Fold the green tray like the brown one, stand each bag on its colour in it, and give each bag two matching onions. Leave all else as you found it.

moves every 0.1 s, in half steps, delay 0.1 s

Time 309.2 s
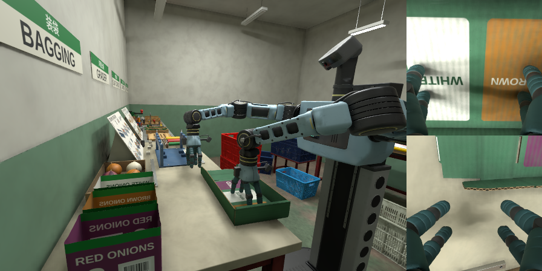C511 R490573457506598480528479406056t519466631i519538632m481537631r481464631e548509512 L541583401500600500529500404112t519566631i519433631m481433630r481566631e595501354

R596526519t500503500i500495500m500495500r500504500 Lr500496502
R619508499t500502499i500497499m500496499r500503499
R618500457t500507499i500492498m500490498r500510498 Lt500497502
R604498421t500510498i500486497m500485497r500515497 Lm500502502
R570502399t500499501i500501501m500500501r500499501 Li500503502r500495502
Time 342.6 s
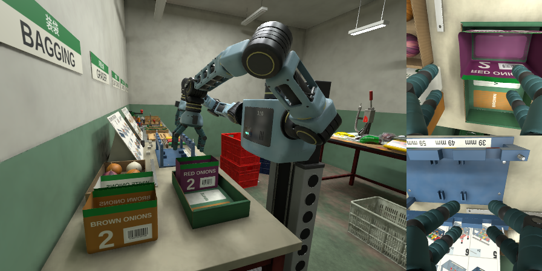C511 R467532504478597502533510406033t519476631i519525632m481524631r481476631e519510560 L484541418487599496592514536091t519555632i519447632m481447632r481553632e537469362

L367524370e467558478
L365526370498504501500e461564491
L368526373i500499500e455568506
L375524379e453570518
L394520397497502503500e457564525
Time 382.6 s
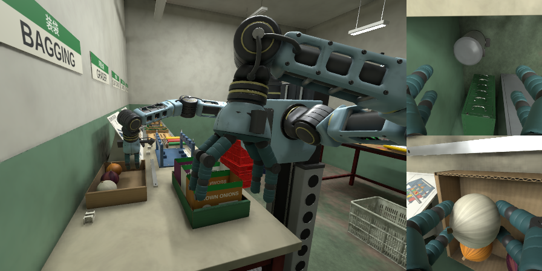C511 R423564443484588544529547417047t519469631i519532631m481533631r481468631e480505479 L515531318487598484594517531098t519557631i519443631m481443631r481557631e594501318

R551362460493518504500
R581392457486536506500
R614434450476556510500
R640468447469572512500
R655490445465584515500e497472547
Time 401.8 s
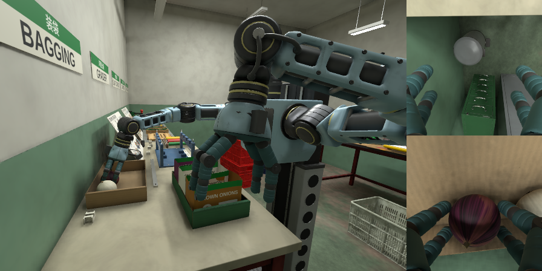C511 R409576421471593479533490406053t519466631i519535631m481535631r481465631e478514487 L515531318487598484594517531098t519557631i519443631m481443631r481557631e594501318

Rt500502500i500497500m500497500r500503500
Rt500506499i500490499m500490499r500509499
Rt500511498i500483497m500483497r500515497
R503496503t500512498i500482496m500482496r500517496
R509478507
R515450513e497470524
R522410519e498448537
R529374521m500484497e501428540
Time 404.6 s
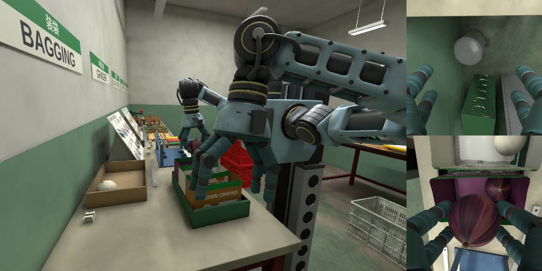C511 R494542427513599506410514460050t519467631i519533631m481533631r481467631e484483500 L515531318487598484594517531098t519557631i519443631m481443631r481557631e594501318

R510516507504500495500
R518538509506500487500
R525566513507500483500
R527588514507500483500
R525598515504500495500e486538492
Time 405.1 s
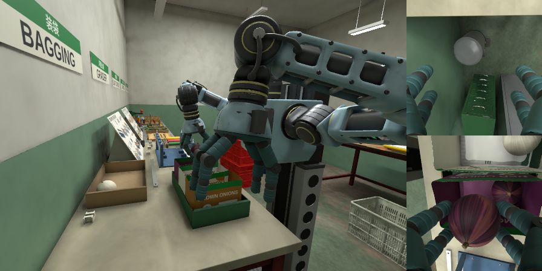C511 R496549428519598509411521460050t519467631i519533631m481533631r481467631e483485500 L515531318487598484594517531098t519557631i519443631m481443631r481557631e594501318

R521598512498500506500e490526497
R514590508490500522500e496510499
R510578507485500531500
R507564504485500529500
R505550504488498519500
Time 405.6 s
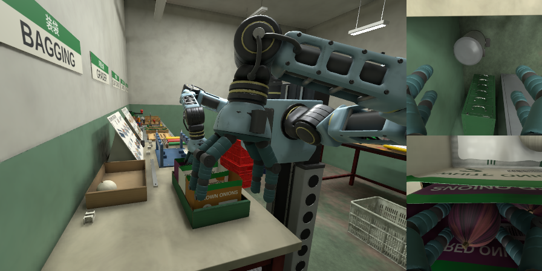C511 R499568430510599505409511460050t519467631i519533631m481533631r481467631e481490499 L515531318487598484594517531098t519557631i519443631m481443631r481557631e594501318

R503530503493498510500t500512498i500482496m500482496r500518496
hold
R501504502
hold
hold
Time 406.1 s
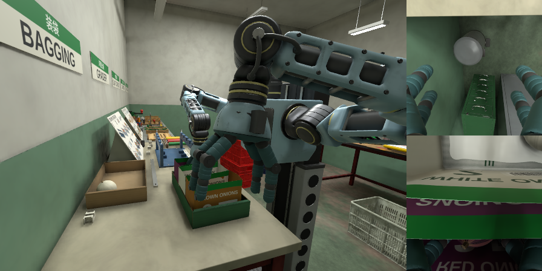C511 R500574430504600502409504459050t519467631i519533631m481533631r481467631e481491498 L515531318487598484594517531098t519557631i519443631m481443631r481557631e594501318

hold
hold
R499500502
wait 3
R499496502t500510498i500484497m500484497r500516497
R499494502t500503500i500494499m500494499r500506499
R498490501t500494500i500505500m500505500r500495500
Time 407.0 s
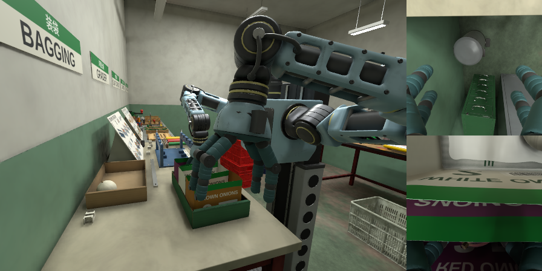C511 R499574429504600502409504459050t519467631i519533631m481533631r481467631e481491498 L515531318487598484594517531098t519557631i519443631m481443631r481557631e594501318

R496484501501502496500t499492500i500509500m500509500r500492500
R494468498505502491500t499492500i500509500m500509500r500491500
R490448497506500487500i500509500m500506500r500494500
R485418494506500487500t500498500i500508500r500498500
R479390492505500489500i500503500e513468506
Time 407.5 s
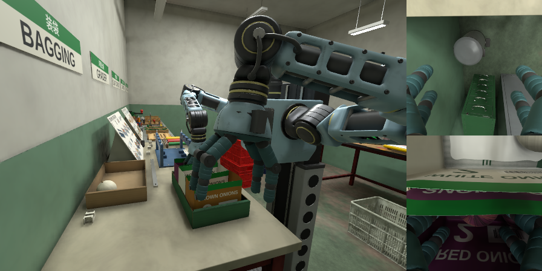C511 R498569429507600503409508460067t518458631i519541631m481541631r481459631e481491499 L515531318487598484594517531098t519557631i519443631m481443631r481557631e594501318

R476370491i500499500e517458505
R468366489501500498500e520454502
R445394480497500510500i500498500
R419430471492502521500
R387466459486504534500
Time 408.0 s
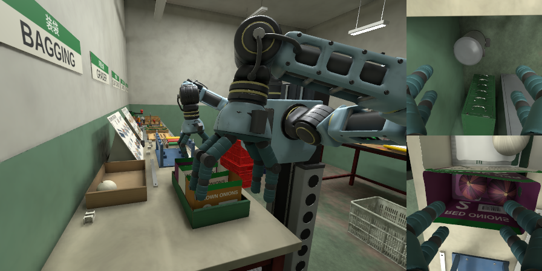C511 R492546427511599505409512460069t518458631i519543631m481542631r481458631e484483500 L515531318487598484594517531098t519557631i519443631m481443631r481557631e594501318

R362490450483506543500e503494476
R347502446480506548500e500498471
R341506444479506552500e499502466
R339506444478506554500e498510464
R339512445479506552500e495518459
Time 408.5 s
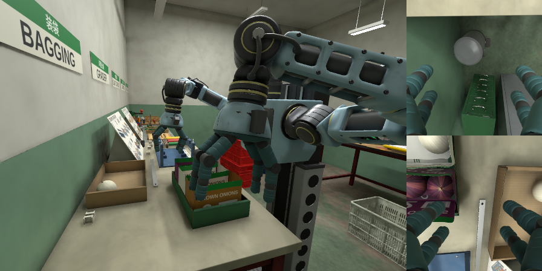C511 R465542416485599495408484463068t518458631i519542631m481542631r481458631e485482495 L515531318487598484594517531098t519557631i519443631m481443631r481557631e594501318

R346526448480506548500e492528454
R358546451484504541500e490542449
R381574460487502530500e486556446
R404592466493500519500
R432592476
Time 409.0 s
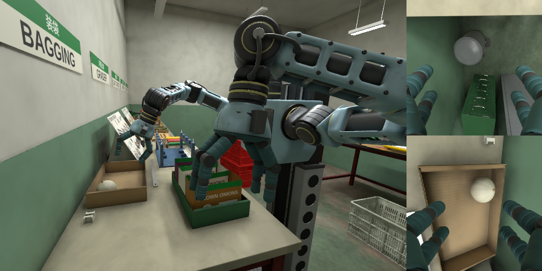C511 R434549406457589485416454470068t518458631i519542631m481542631r481458631e483488486 L515531318487598484594517531098t519557631i519443631m481443631r481557631e594501318

R452578484
R473550492
hold
hold
hold
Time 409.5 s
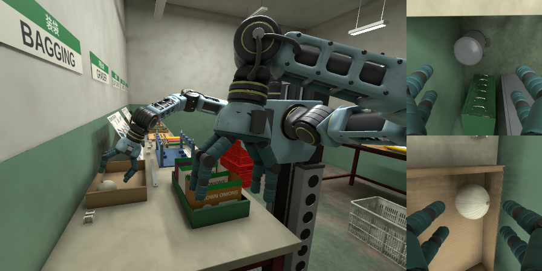C511 R424563402453587484418451471068t518458631i519542631m481542631r481458631e481498479 L515531318487598484594517531098t519557631i519443631m481443631r481557631e594501318

hold
hold
R494516500
R485534500
R476552495
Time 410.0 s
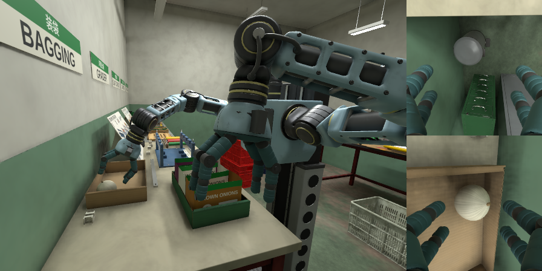C511 R423564402453587484418450471068t518458631i519542631m481542631r481458631e481499479 L515531318487598484594517531098t519557631i519443631m481443631r481557631e594501318

R471560494
R471558494
R475548493
R484530498
hold
